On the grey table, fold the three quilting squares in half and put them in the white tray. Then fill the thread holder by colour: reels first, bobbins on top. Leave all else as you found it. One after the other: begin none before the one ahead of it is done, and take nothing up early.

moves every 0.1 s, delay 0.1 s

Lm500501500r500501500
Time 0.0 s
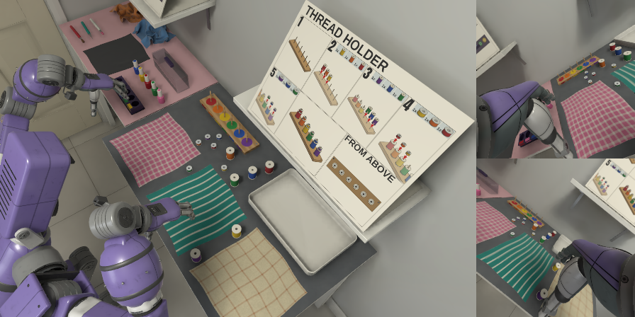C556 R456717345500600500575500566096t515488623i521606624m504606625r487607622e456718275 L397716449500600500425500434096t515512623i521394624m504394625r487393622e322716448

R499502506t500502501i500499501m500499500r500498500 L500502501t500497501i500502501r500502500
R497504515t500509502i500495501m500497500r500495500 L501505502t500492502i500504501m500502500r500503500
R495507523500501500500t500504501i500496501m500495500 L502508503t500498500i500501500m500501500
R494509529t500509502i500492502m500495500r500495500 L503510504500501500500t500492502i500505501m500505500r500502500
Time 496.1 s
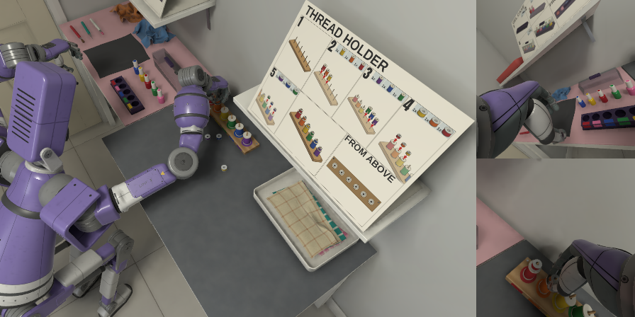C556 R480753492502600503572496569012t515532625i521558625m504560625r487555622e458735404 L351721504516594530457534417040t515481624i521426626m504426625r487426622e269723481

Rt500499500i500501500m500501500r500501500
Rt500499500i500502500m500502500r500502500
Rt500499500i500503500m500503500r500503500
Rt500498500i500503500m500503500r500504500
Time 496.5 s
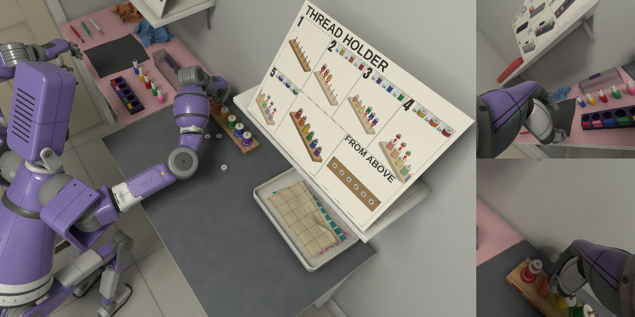C556 R480753492502600503572496569016t514530625i521560625m504562625r487556622e458735404 L351721504516594530457534417040t515481624i521426626m504426625r487426622e269723481

Rt500495500i500506500m500505500r500509500
Ri500506501r500509500
Rt501498500m500503500r500508500
Ri500502500
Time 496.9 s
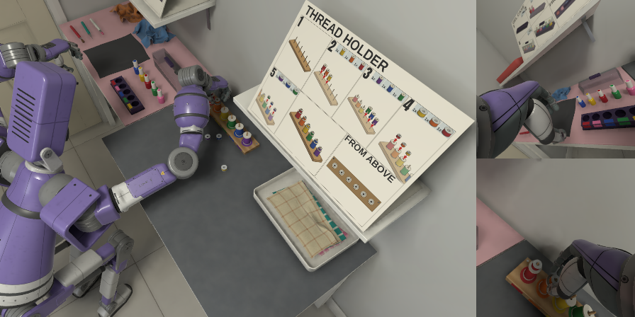C556 R480753492502600503572496569026t514526625i521566625m504567625r487565622e458735404 L351721504516594530457534417040t515481624i521426626m504426625r487426622e269723481

hold
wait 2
R500498500
R500496500
R499494500
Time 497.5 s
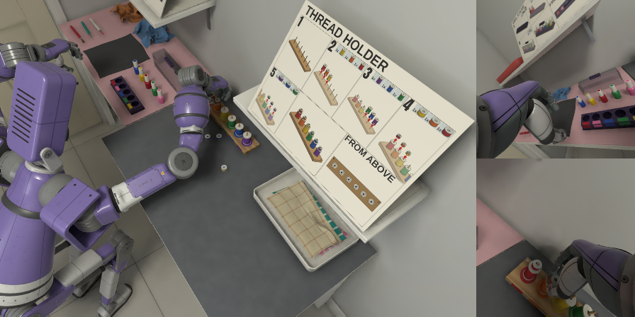C556 R480753492502600503572496569027t515526625i521567625m504568625r487568622e458735404 L351721504516594530457534417040t515481624i521426626m504426625r487426622e269723481

R499492499
R500490499
R500489499
R499490499
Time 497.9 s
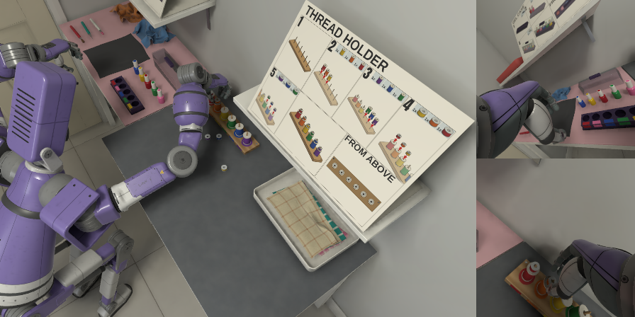C556 R480749492502600503572496569027t515526625i521567625m504568625r487568622e457733405 L351721504516594530457534417040t515481624i521426626m504426625r487426622e269723481

R499492499
hold
hold
hold
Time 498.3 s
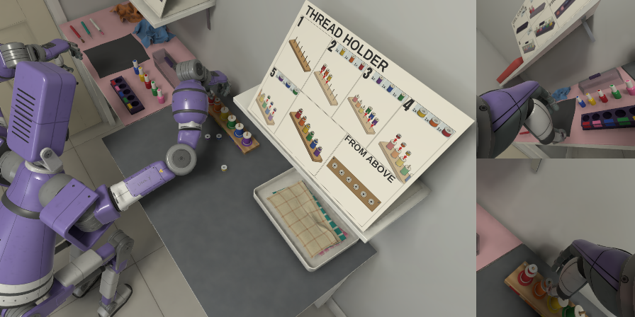C556 R480746491502600503572496569027t515526625i521567625m504568625r487568622e457731405 L351721504516594530457534417040t515481624i521426626m504426625r487426622e269723481

R499499493
R497499485
R497498477500501500500
R497498471500502500500
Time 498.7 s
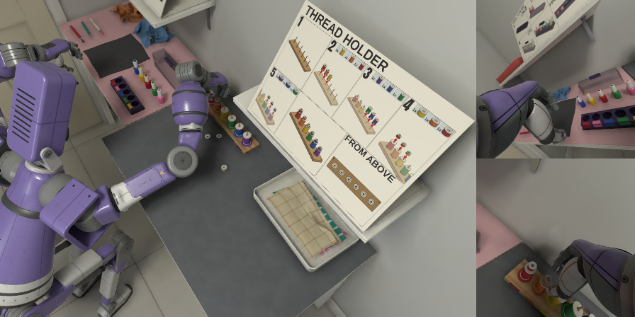C556 R479746488503600503572496569027t515526625i521567625m504568625r487568622e459732402 L351721504516594530457534417040t515481624i521426626m504426625r487426622e269723481

R497499468500502500500
R498500466499502500500
R501501463499503501500
R503503461499503501500
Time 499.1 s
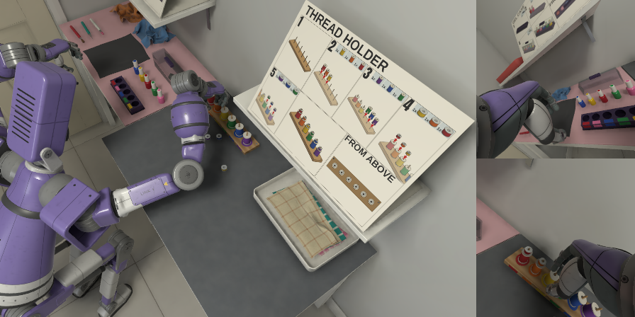C556 R478745475503600503574496567027t515526625i521567625m504568625r487568622e464734391 L351721504516594530457534417040t515481624i521426626m504426625r487426622e269723481

R506506458500503500500
R509508454500504500500
R512511450499505501500
R513513450499505501500
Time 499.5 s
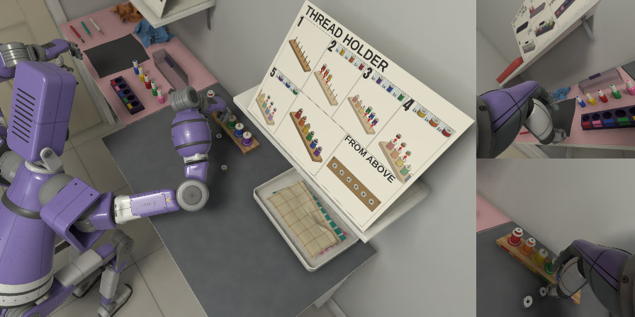C556 R480748457504600503577495563027t515526625i521567625m504568625r487568622e468737375 L351721504516594530457534417040t515481624i521426626m504426625r487426622e269724481

R512514454500504500500
R511514457500504500500
R509513464499504501500
R507511471499503501500
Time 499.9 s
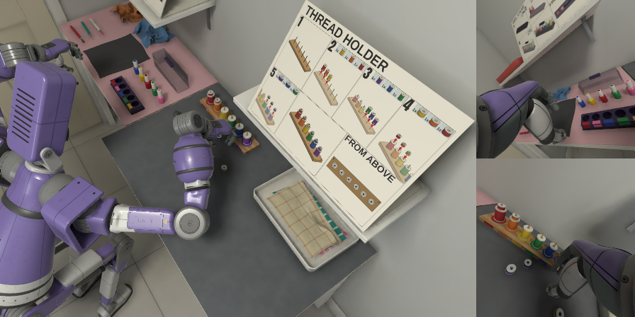C556 R486753437504600503581495558027t515526625i521567625m504568625r487568622e469740354 L351721504516594530457534417040t515481624i521426626m504426625r487426622e269724481

R505511478
R504511483500501500500
R502511486500501500500
R502511488
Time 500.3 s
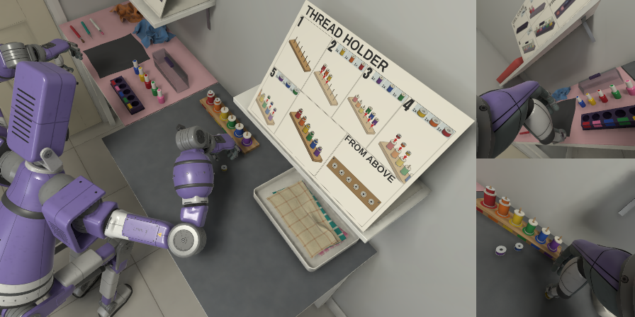C556 R488758427503600502583496555027t515526625i521567625m504568625r487568622e466740342 L351721504516594530457534417040t515481624i521426626m504426625r487426622e269723481

R502509491
R501507494
R500504498500501500500
hold
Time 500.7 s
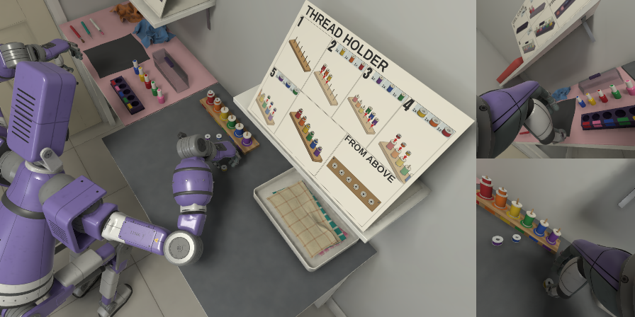C556 R489762423503600502583496555027t515526625i521567625m504568625r487568622e464740337 L351721504516594530457534417040t515481624i521426626m504426625r487426622e269723481

R500500500
hold
hold
R500502500
R500504500
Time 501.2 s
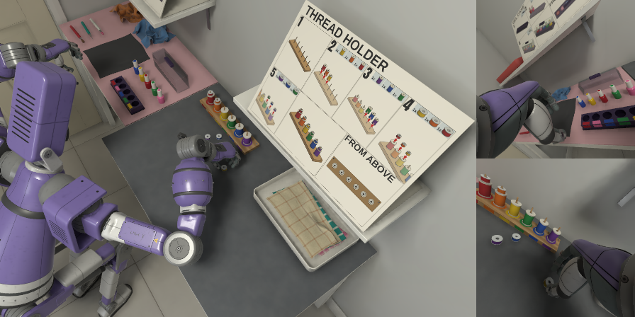C556 R489762423503600502584496554027t515526625i521567625m504568625r487568622e464740337 L351721504516594530457534417040t515481624i521426626m504426625r487426622e269723481

R500506500
R500506500
R500506500
R500506500
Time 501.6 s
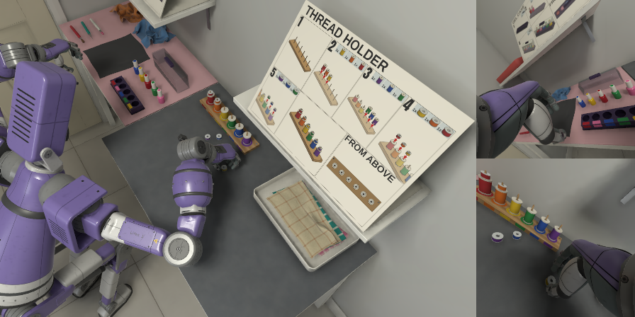C556 R489765423503600502584496554027t515526625i521567625m504568625r487568622e464740336 L351721504516594530457534417040t515481624i521426626m504426625r487426622e269723481

R500506500
R500506500
R500505500
R500503500
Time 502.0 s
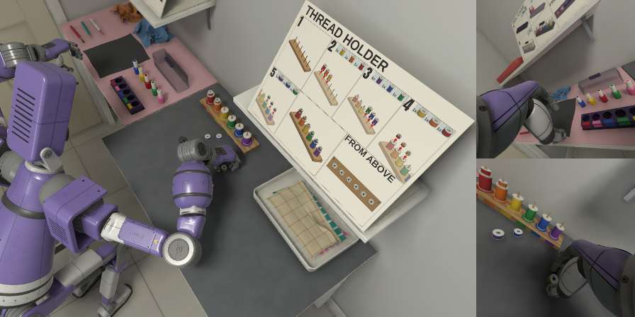C556 R489767423503600502584496554027t515526625i521567625m504568625r487568622e464740335 L351721504516594530457534417040t515481624i521426626m504426625r487426622e269723481

hold
Rt500505499i500498500m500497500r500497500
Rt500507499i500496500m500495500r500495500
Rt500507500m500495500r500495500
Rt500504500i500496500m500495500r500495500
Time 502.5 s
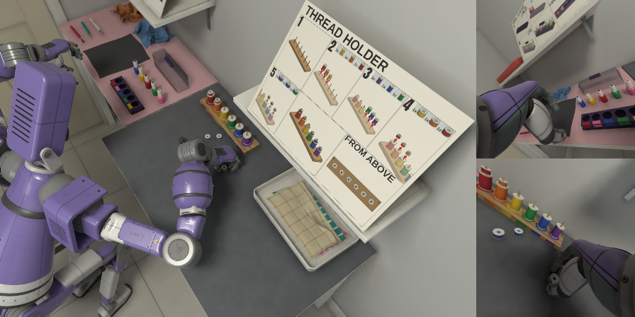C556 R488768423503600502584496554021t515529624i521565625m504565625r487566622e464740335 L351721504516594530457534417040t515481624i521426626m504426625r487426622e269723481

Rt500504500i500496500m500495500r500495500
Rt500505500i500496500m500495500r500495500
Rt500501499i500495500m500500499r500495500
Rt500504499i499499500m500498499r500496500
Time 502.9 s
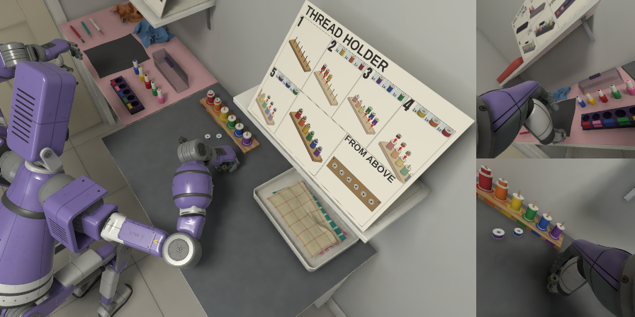C556 R488767423503600502584496554015t515531625i521561625m504560626r487559622e464740335 L351721504516594530457534417040t515481624i521426626m504426625r487426622e269723481

Rt500508498i499498499m500497499
Rt501513497i499496498m500496499
Rt501514496i500495498m500496498
Rt501512496i500494498m500495498
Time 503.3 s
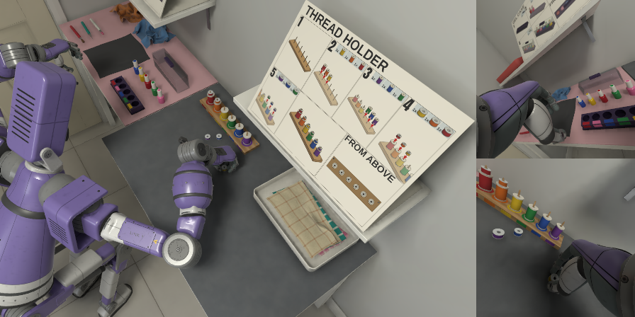C556 R488768423503600502584496554013t515532625i521561625m504560626r487555622e464740335 L351721504516594530457534417040t515481624i521426626m504426625r487426622e269723481

hold
Rt500507498i500496499m501496499
hold
hold
